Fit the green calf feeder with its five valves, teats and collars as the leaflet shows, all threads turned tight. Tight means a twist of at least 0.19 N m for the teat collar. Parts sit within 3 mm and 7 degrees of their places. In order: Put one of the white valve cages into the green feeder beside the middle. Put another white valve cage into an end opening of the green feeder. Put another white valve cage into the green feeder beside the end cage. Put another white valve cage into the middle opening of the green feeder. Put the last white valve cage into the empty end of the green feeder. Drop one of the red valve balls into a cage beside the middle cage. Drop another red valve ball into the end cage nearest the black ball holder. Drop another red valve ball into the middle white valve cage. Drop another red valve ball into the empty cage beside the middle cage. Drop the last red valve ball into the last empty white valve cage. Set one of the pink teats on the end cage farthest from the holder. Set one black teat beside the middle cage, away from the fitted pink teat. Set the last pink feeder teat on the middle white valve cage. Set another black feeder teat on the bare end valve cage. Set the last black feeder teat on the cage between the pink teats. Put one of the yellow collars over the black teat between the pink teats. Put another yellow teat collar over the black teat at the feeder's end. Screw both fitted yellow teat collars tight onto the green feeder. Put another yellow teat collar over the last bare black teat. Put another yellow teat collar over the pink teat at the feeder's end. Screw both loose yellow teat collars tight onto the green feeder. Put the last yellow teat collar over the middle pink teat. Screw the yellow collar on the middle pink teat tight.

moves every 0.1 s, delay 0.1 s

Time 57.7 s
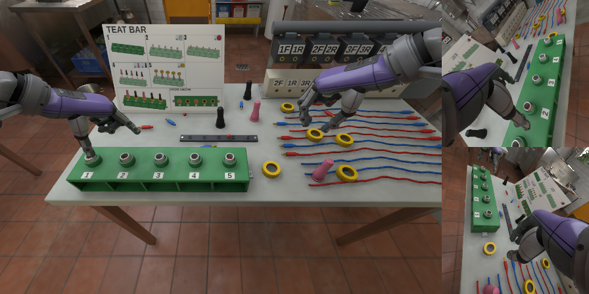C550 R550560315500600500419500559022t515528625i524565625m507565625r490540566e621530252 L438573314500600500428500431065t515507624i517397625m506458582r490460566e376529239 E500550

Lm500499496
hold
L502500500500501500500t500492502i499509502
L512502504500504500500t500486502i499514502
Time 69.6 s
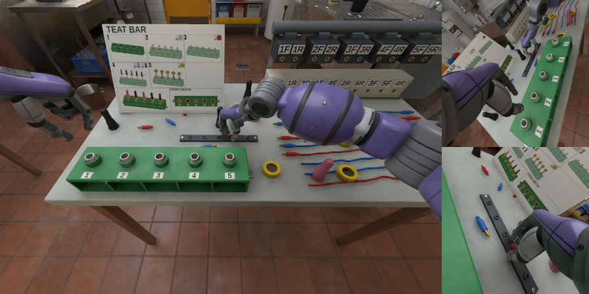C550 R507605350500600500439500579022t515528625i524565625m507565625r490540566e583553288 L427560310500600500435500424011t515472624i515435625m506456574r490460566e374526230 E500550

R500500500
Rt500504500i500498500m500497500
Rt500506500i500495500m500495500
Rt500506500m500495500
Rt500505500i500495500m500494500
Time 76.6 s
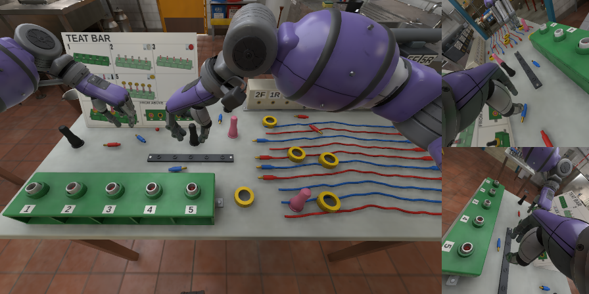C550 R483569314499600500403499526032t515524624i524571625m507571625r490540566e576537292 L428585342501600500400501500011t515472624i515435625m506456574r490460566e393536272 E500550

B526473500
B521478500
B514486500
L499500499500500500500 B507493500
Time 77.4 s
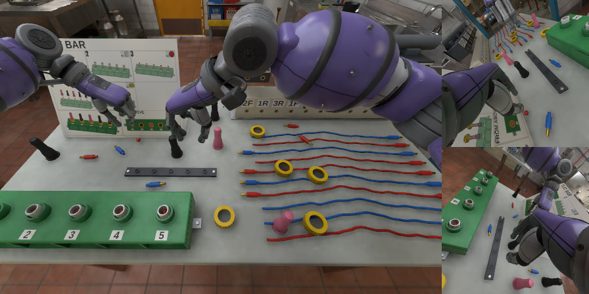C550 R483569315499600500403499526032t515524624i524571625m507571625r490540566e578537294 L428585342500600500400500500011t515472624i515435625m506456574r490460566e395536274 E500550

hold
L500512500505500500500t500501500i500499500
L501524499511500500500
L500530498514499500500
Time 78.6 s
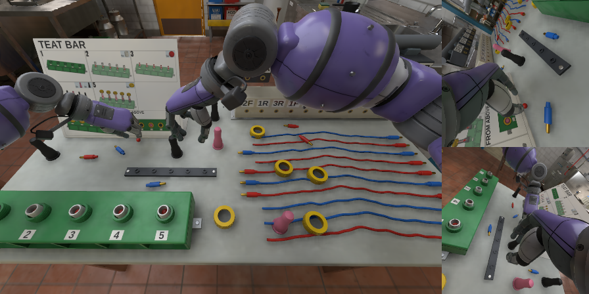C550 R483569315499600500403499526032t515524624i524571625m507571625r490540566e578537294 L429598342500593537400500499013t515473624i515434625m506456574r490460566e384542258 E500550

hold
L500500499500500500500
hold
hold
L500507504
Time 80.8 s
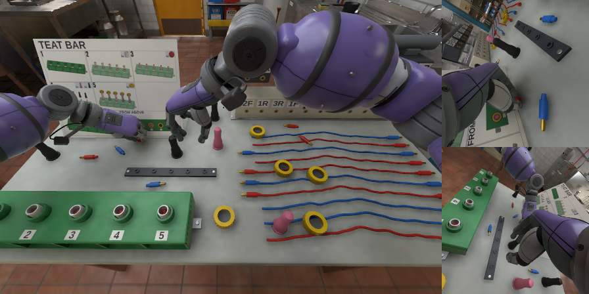C550 R483570315499600500403499526032t515524624i524571625m507571625r490540566e578537294 L428607347500593537400500499002t514465625i515439626m506456574r490460566e388546263 E500550

Lt501496498m500500497r500500497
Lt501494498i501505499
Lm500500497r500500497
L500500499m500500497r500499498
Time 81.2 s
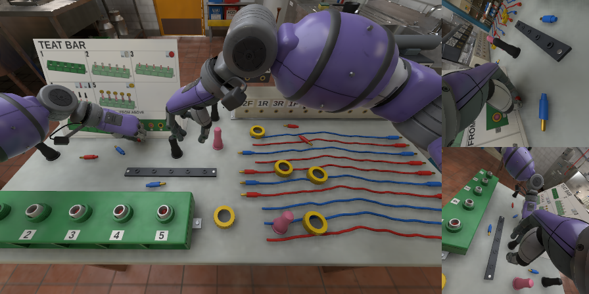C550 R483570315499600500403499526032t515524624i524571625m507571625r490540566e578537294 L428607347500593537400500499002t515464624i516439626m506456571r490460563e388546263 E500550

L500495496498500500500
L500489492497500500500
L499483492494500500500
L499481492491500500500
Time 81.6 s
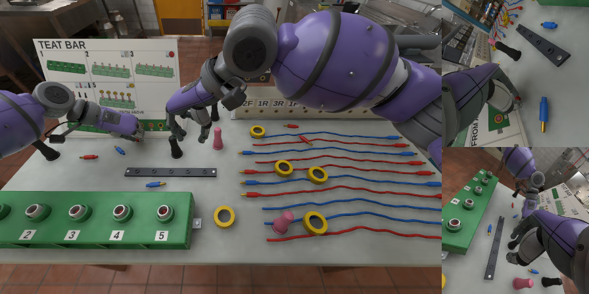C550 R483570315499600500403499526032t515524624i524571625m507571625r490540566e578537294 L428604345500594535400500499002t515464624i516439626m507456569r490459561e387545262 E500550

L500480495488500500500
L501480496486500500500
L501480497484500500500
L500479497484500500500
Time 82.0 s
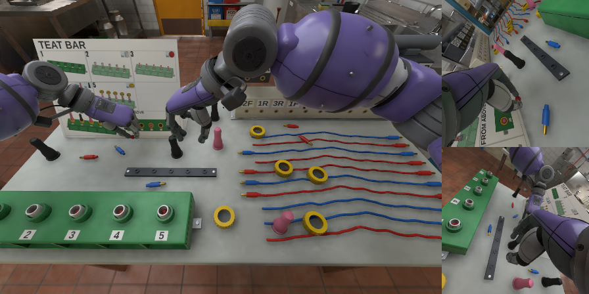C550 R483570315499600500403499526032t515524624i524571625m507571625r490540566e578537294 L428596342500598518400500499002t515464624i516439626m507456569r490459561e388542265 E500550

L500483498486500500500
L500488499490500500500
L500494499
L500497500498500501500
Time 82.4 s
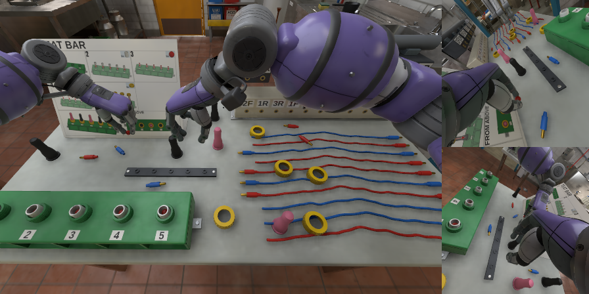C550 R483570315499600500403499526032t515524624i524571625m507571625r490540566e578537294 L429590340501600500400501499002t515464624i516439626m507456569r490459561e393539271 E500550

hold
L500500500
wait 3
L499501500
hold
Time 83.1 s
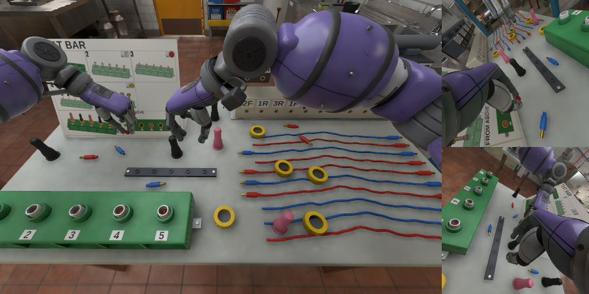C550 R483570315499600500403499526032t515524624i524571625m507571625r490540566e578537294 L428590340500600499400500499002t515464624i516439626m507456569r490459561e393539272 E500550

hold
hold
L493496490500494499500e487494486
L484493479501488499500
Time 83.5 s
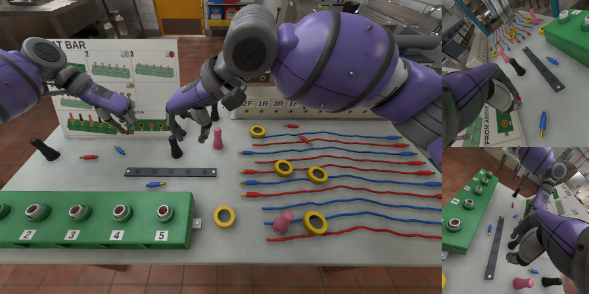C550 R483570315499600500403499526032t515524624i524571625m507571625r490540566e578537294 L428590340500600499400500498002t515464624i516439626m507456569r490459561e393539272 E500550

L473489467501481500500t501496499r500500499
L469487462500477500500
L466486458500474500500
L466487458500474499500
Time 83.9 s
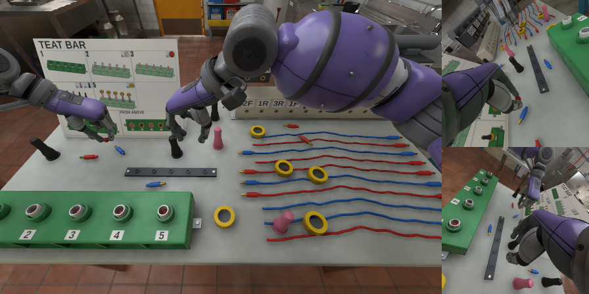C550 R483570315499600500403499526032t515524624i524571625m507571625r490540566e578537294 L418585327500600500404500471002t515464624i516439626m507456569r490459560e381535254 E500550

L466486457500474499500
L466486457499475500500
L466486457499475500500
L466487458500475500500e502484438
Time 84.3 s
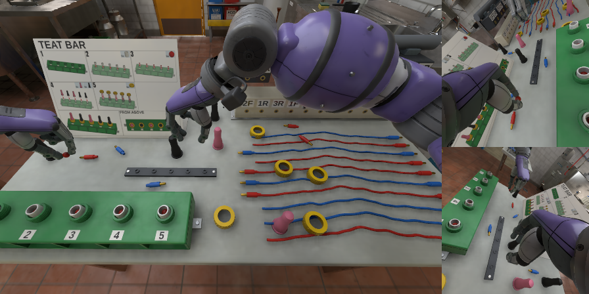C550 R483570315499600500403499526032t515524624i524571625m507571625r490540566e578537294 L404580309500600500422500438002t515464624i516440626m507456569r490459560e374528227 E500550

L466488458500474500500e507487440
L466490458500474500500e512487442
L466493459500475499500
L468498460499477500500
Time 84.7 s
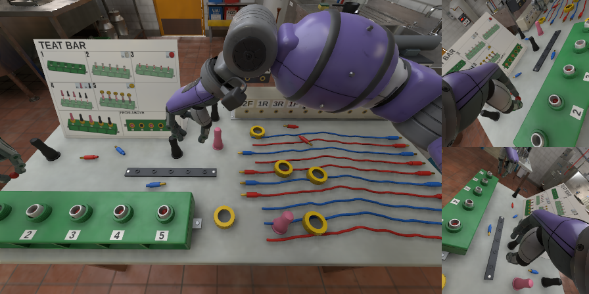C550 R483570315499600500403499526032t515524624i524571625m507571625r490540566e578537294 L390575291500600501450501414002t515464624i516440626m507456569r490459560e377522201 E500550

L475505470499481500500
L484511480500486500500
L492510490500492500500
hold
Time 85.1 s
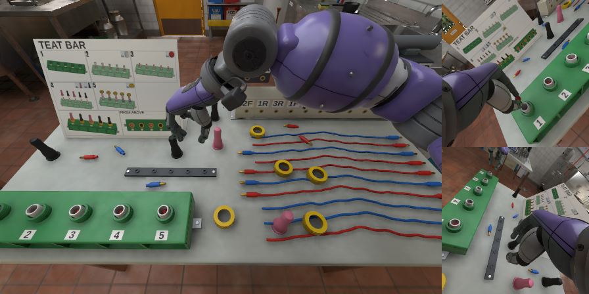C550 R483570315499600500403499526032t515524624i524571625m507571625r490540566e578537294 L381577280500600501473501404002t515464624i516440626m507456569r490459560e383517186 E500550

hold
hold
hold
L499508500
L498516500499500500500
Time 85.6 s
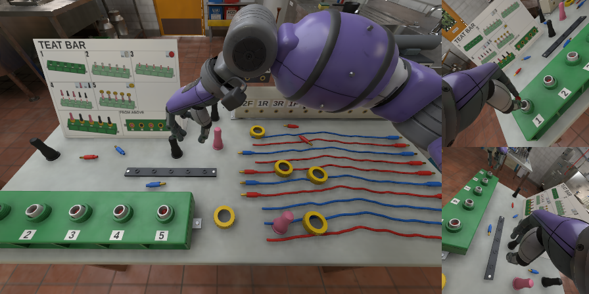C550 R483570315499600500403499526032t515524624i524571625m507571625r490540566e578537294 L380578280500600501473501404002t515464624i516440626m507456569r490459560e384517185 E500550

L498518501
L499514500
L500507500
hold
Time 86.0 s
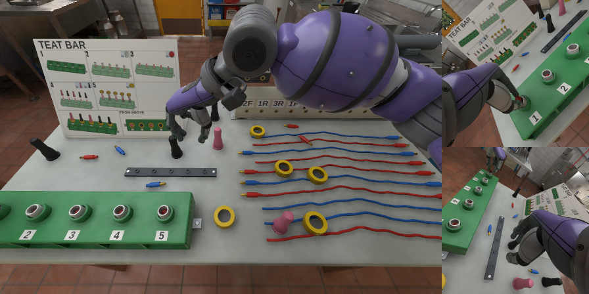C550 R483570315499600500403499526032t515524624i524571625m507571625r490540566e578537294 L380584279500600500474500404002t515464624i516440626m507456569r490459560e383517187 E500550

hold
hold
Lt500497500i500504499
Lt500499500i500501500
Lt500500499i500499500
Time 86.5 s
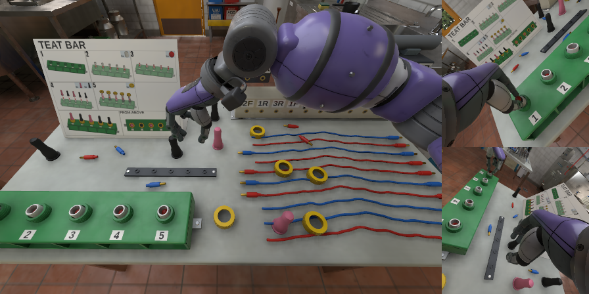C550 R483570315499600500403499526032t515524624i524571625m507571625r490540566e578537294 L380584280500600500473500404002t515465625i516440626m507456569r490459560e383517187 E500550

Lt500501500i500498500
Lt500502500i500498500
Lt500503500i500497500
Lt500506500i499495500m500500501r500500501
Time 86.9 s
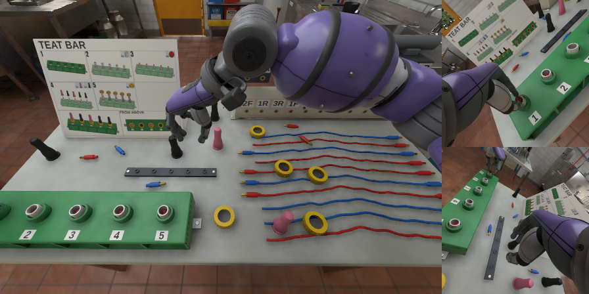C550 R483570315499600500403499526032t515524624i524571625m507571625r490540566e578537294 L380584280500600500473500404004t515466625i516438626m507456569r490459560e383517187 E500550

Lt500510500i499492500m500500502r500501503
Li499494500r500501504
L500498500500499500500m500500502r500501504
L500488500500496500500m500500502
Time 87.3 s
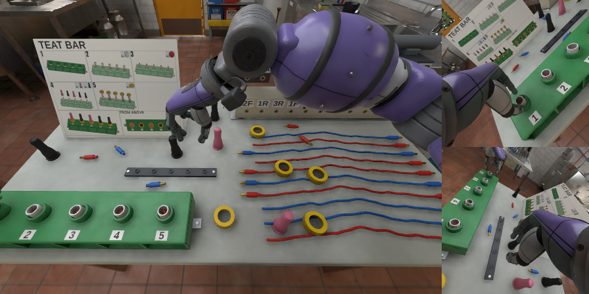C550 R483570315499600500403499526032t515524624i524571625m507571625r490540566e578537294 L380584280500600500473500404017t515475625i515430626m507456570r490460563e383517187 E500550

L500478500500492500500m500500502
L500473500500491500500m500500502r500500501
L500474500500491500500
L500484500m500500502
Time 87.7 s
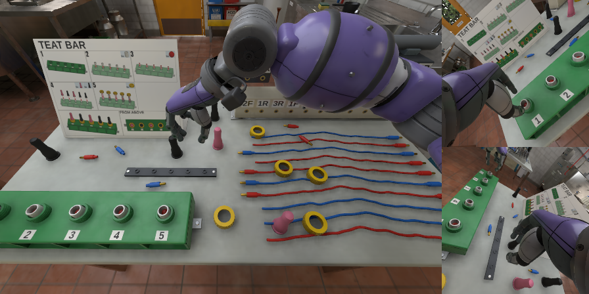C550 R483570315499600500403499526032t515524624i524571625m507571625r490540566e578537294 L380577280500600500482500402019t515477625i515429626m507456573r490460566e384514185 E500550

L500494500500498500500
hold
hold
hold
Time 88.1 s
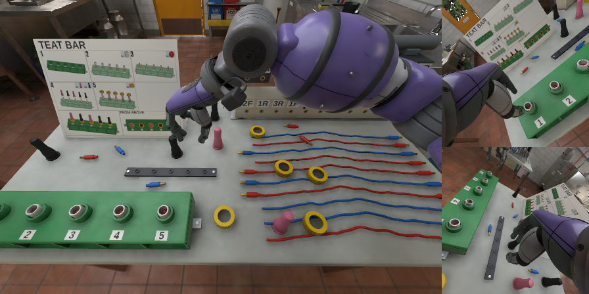C550 R483570315499600500403499526032t515524624i524571625m507571625r490540566e578537294 L380573280500600500487500401019t515477625i515429626m507456574r490460566e385513184 E500550

Lt500504501i501495501m499500504
Lt500514502i502486502m498495523
Lt500526500i504474500m498474542
Lt501528498i504476498m501449543
Lt501521497i505482497m502450525
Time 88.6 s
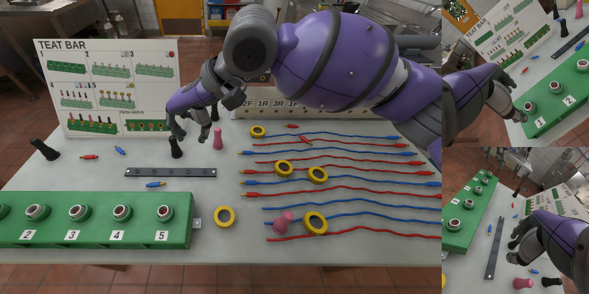C550 R483570315499600500403499526032t515524624i524571625m507571625r490540566e578537294 L380573280500600500487500401057t515497626i519408627m506442611r490460566e385513184 E500550

Li505490498m501465507
Lt500504499m500483500
hold
hold
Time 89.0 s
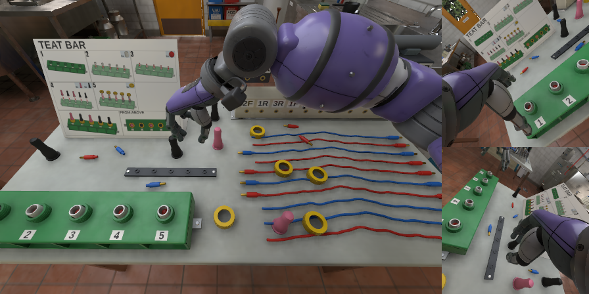C550 R483570315499600500403499526032t515524624i524571625m507571625r490540566e578537294 L380573280500600500487500401096t515512623i524395625m506396626r490460566e385513184 E500550

R513497500500502500500 L512500506500504500500t500497501i500504501m500504500e497504505
R527493500500504499500 L526501514500508500500t500491502i500510501m500510500e493505511
R542489501500506499500 L541500522500513500500t500489501i500510500m500511500e488506522
R549487501500508500500 L549500526500515500500t499488500i500507499m500511500e485507530
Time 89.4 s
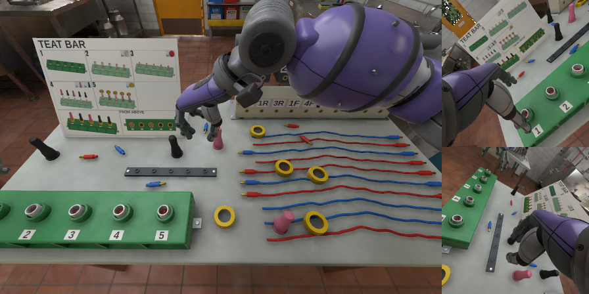C550 R490567315500600500404500529032t515524624i524571625m507571625r490540566e583536292 L387573283500600500480500402088t516506625i524404627m506402626r490460566e384513186 E500550

R553487501500508500500 L552501527500516500500t499490500i500507499m500512500
R554487500499508500500 L553501527500516500500t500489500i500510500m500512500
R555487500499508500500 L553501528500517500500t500488500i500511500m500512500
R554487501500509500500 L552500528500517499500t500490500i500511500m500512500
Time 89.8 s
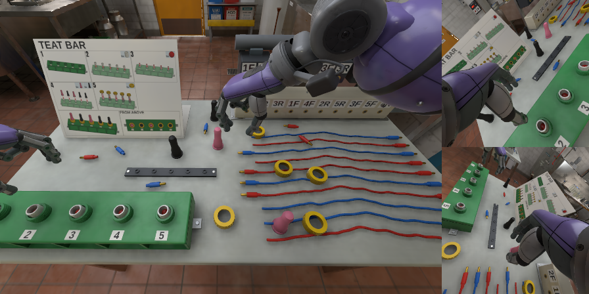C550 R512562315500600500408500540032t515524624i524571625m507571625r490540566e599534281 L408573295500600499458499409061t515492625i524416626m506417626r490460566e377517201 E500550

R556488501500509499500 L553500528501517499500t500490500i500512500m500511500
R555489501500508499500 L552500528501516500500t500491500i500505500m500506500
R555493500499508500500 L553501528500516500500t500501500i500502500m500501500
R552497501499508500500e523493461 L552501528500516500500t500497499i500504499m500504499r500500499
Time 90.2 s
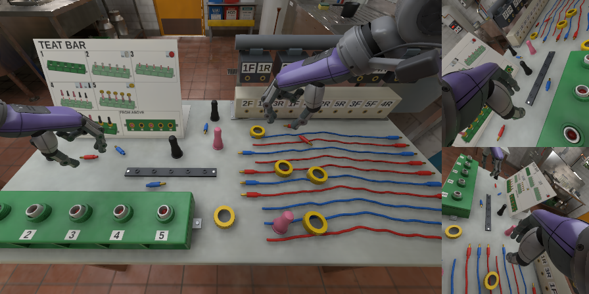C550 R534557315500600501414499551032t515524624i524571625m507571625r490540566e613532266 L429573306500600500438500422037t515480625i524427626m506428626r490460566e374525223 E500550

R541505501500507499500 L553501528500517500500t500498500i500503500m500501500r500499500
R526511500500505499500 L552500528501517500500t500497500i500501500m500501500e520519561
R512510500 L552500528501516499500t500496500i500502500m500501500r500500498
L552500528501516500500t500498500i500501500m501500500r500501500
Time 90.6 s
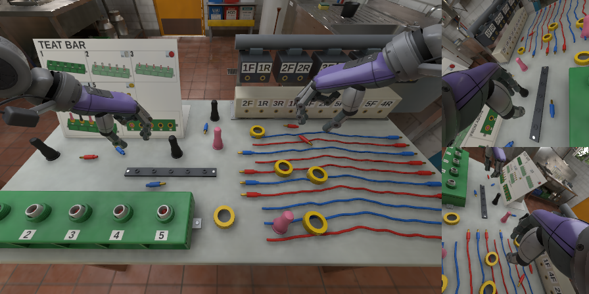C550 R549560315500600500419500559032t515524624i524571625m507571625r490540566e620530253 L451574318500600500421500439034t515478625i524429625m506430625r490459566e379535249 E500550

R500501500 L553501528500516500500
L553501527500517500500i500499500m500499500r500500501
L552502527500517500500e543505547
R500500500 L553504527501517500500
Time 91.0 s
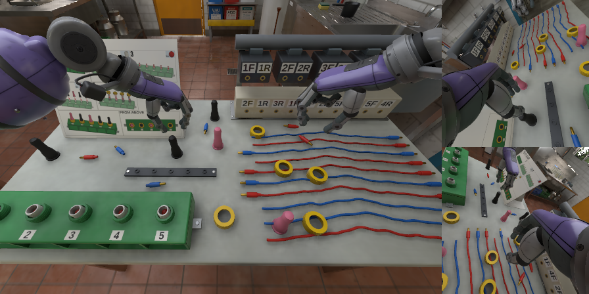C550 R550560316500600500419500559032t515524624i524571625m507571625r490540566e621530252 L472574330500600499409500459032t515477625i524430625m506430625r490460566e393541272 E500550

L552507528501516499500
L548510525501515499500
L537516519500513500500
L524518512500509500500
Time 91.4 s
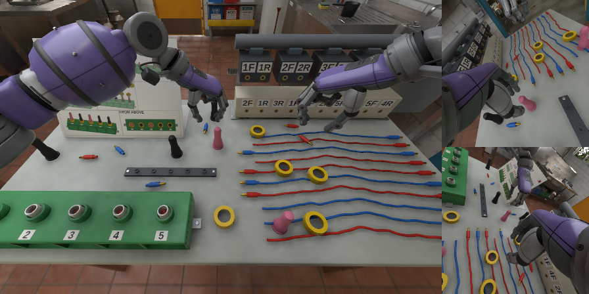C550 R550560315500600500419500559032t515524624i524571625m507571625r490540566e621530252 L493577340500600499402500481032t515477625i524430625m506430625r490460566e414542288 E500550

L511514506501505500500
hold
hold
hold
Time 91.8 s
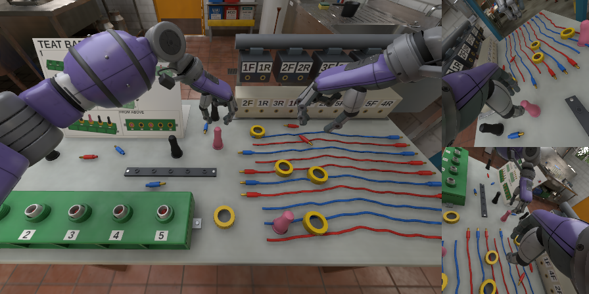C550 R550560316500600500419500559032t515524624i524571625m507571625r490540566e621530252 L497581343500600500401500487032t515477625i524430625m506430625r490460566e422545292 E500550

L500510501
L500521501
L500527500
L500525500e500509497
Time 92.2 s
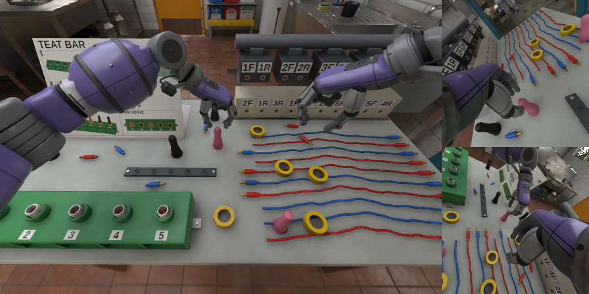C550 R550560316500600500419500559032t515524624i524571625m507571625r490540566e621530252 L497587343500600500401500487032t515477625i524430625m506430625r490460566e422547291 E500550

L500521500
L500515500
L500509500
hold
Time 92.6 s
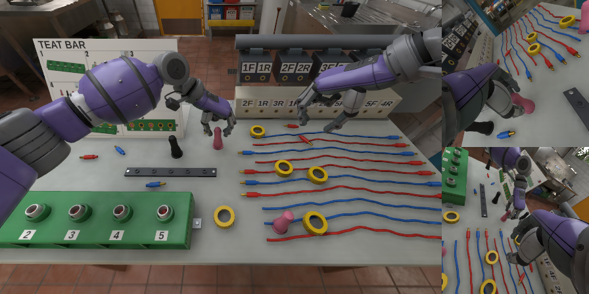C550 R550560316500600500419500559032t515524624i524571625m507571625r490540566e621530252 L497595343500600500401500487032t515477625i524430625m506430625r490460566e422550290 E500550

hold
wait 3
L500499500
hold
hold
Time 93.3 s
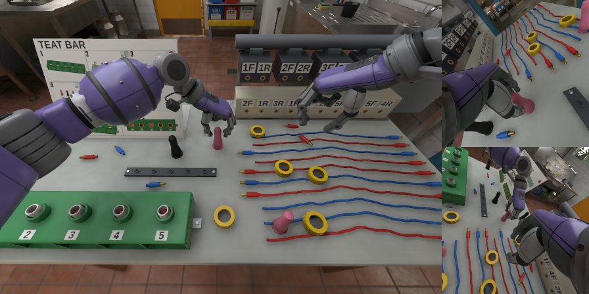C550 R550560316500600500419500559032t515524624i524571625m507571625r490540566e621530252 L497595343500600500401500487032t515477625i524430625m506430625r490460566e422551290 E500550

hold
Lt500494500i500505500m500505500
hold
Lt500495500i500505500m500505500
Lt500495500i500505500m500505500
Lt500496500i500505500m500505500
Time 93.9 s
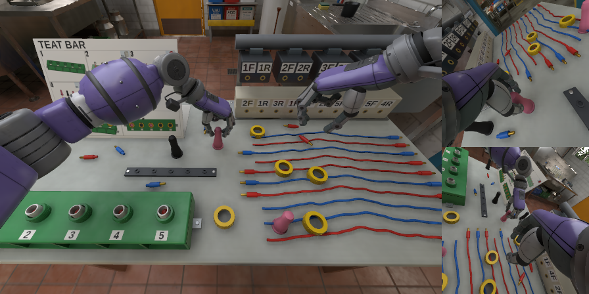C550 R550560316500600500419500559032t515524624i524571625m507571625r490540566e621530252 L497595343500600500401500487022t515471625i524435625m506434625r490460566e422551290 E500550

Lt500501500i500501500m500505500
Lt500498499i500501499m500500499
Lr500500499
hold
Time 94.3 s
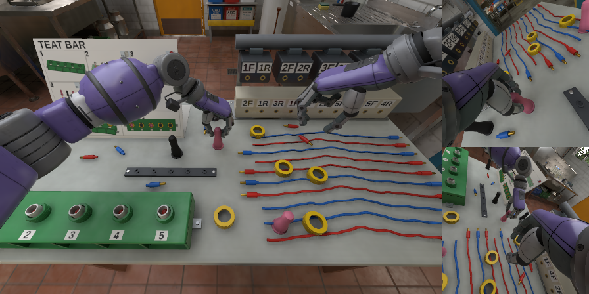C550 R550560316500600500419500559032t515524624i524571625m507571625r490540566e621530252 L497595343500600500401500487019t515472625i524437625m506438626r490460566e422551290 E500550

L500498500
L497488496500497500500
L491478490500493499500m500501500
L478474479500489499500
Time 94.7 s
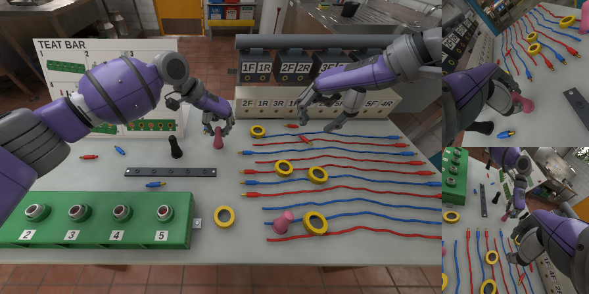C550 R550560316500600500419500559032t515524624i524571625m507571625r490540566e621530252 L497593343500600500401500486018t515470624i524437625m506437625r490460565e421550290 E500550

L467477468500487500500
L461481462499487500500
L460483460499487500500e451487464
L460485460499487500500e454484460
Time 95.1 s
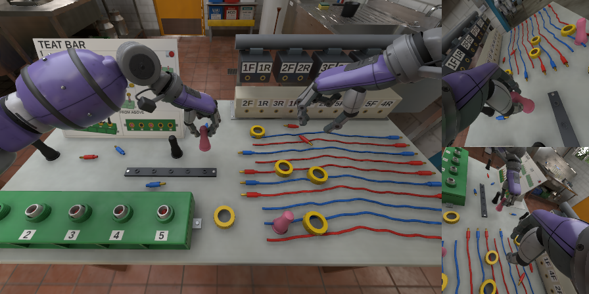C550 R550560316500600500419500559032t515524624i524571625m507571625r490540566e621530252 L485583331500600501405501469018t515470624i524437625m506437625r490460565e404546281 E500550

L459486460499486500500
L459486461499486500500
L456487462499486500500
L455487465499487500500
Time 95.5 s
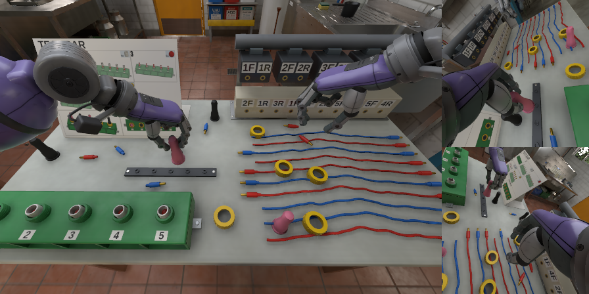C550 R550560316500600500419500559032t515524624i524571625m507571625r490540566e621530252 L469577314501600501413501451018t515470624i524437625m506437625r490460565e386540262 E500550

L452486467499487500500
L451486469499487500500t501498500
L449486472499486500500r500500499
L449487475499486500500
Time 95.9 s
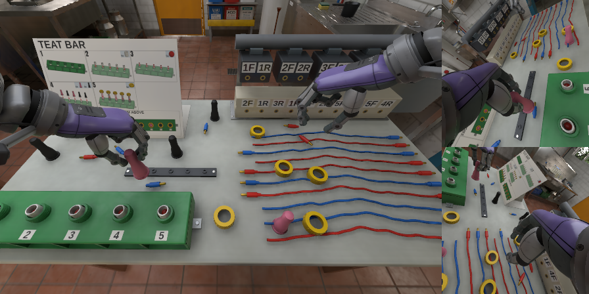C550 R550560316500600500419500559032t515524624i524571625m507571625r490540566e621530252 L450572301501600500423501436018t515470624i524437625m506437625r490460565e375531236 E500550

L448487478500487501500e501476434
L445486481500487501500
L445487483499487500500t500498499
L443487485499486500500
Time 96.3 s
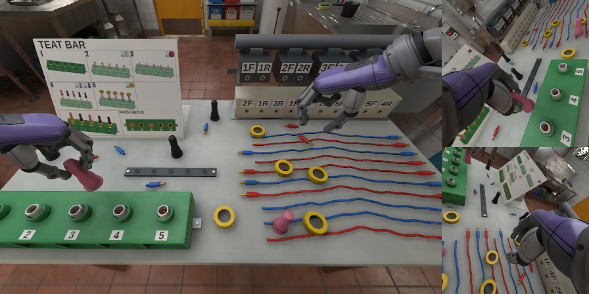C550 R550560316500600500419500559032t515524624i524571625m507571625r490540566e621530252 L429566291500600501437501422018t516470625i524437625m506437625r490460564e375521209 E500550

L444488487500486500500
L443489488500486500500
L443491489499487500500e510498475
L444493489499487501500e508501482
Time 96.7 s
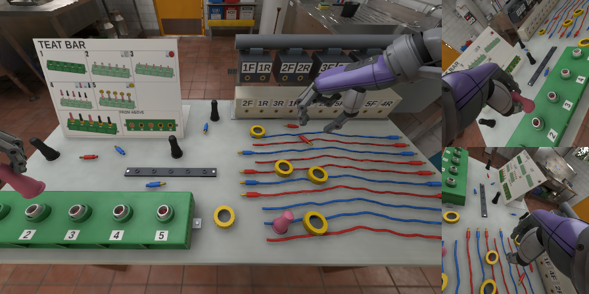C550 R550560316500600500419500559032t515524624i524571625m507571625r490540566e621530252 L405561285501600501454501411018t515470624i524437625m506437625r490460564e381516192 E500550

L446497489499487501500e507500485
L457505491500489501500e505500490
L471512494500491500500
L486510497
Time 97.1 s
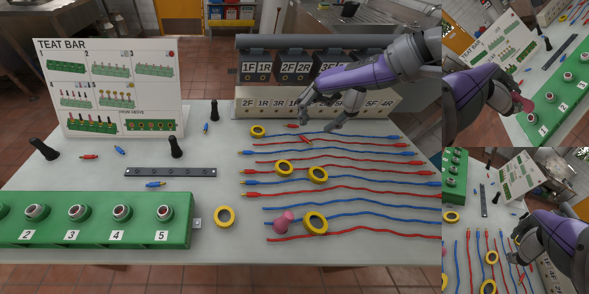C550 R550560316500600500419500559032t515524624i524571625m507571625r490540566e621530252 L384560280501600500470500405018t515470624i524437625m506437625r490460564e384516186 E500550

hold
L500500500500500501500
hold
hold
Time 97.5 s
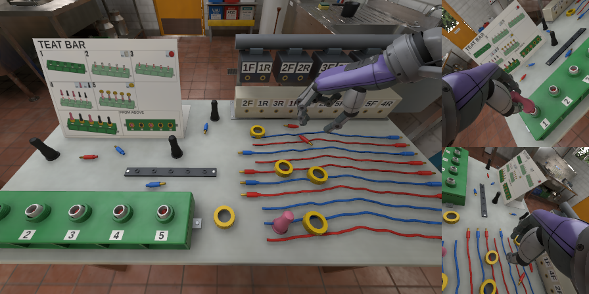C550 R550560316500600500419500559032t515524624i524571625m507571625r490540566e621530252 L380563280501600500474501403018t515470624i524437625m506437625r490460564e384516185 E500550

L499511501
L499521501499500500500
L499524500
L500519500
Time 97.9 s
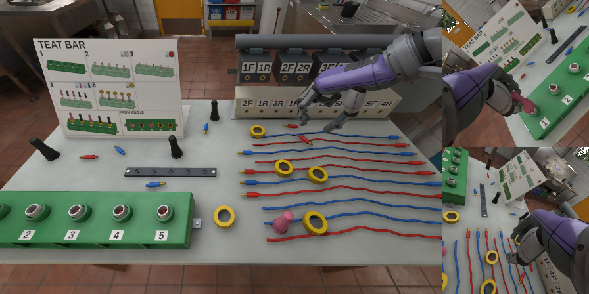C550 R550560316500600500419500559032t515524624i524571625m507571625r490540566e621530252 L380567280500600500474500403018t515470624i524437625m506437625r490460564e384516185 E500550

L500515500
L500513500
L500508500
hold
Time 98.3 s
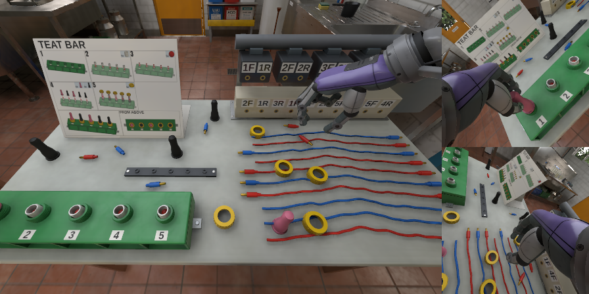C550 R550560316500600500419500559032t515524624i524571625m507571625r490540566e621530252 L380574280500600499474500403018t515470624i524437625m506437625r490460564e383517186 E500550

hold
Lt499499500
hold
hold
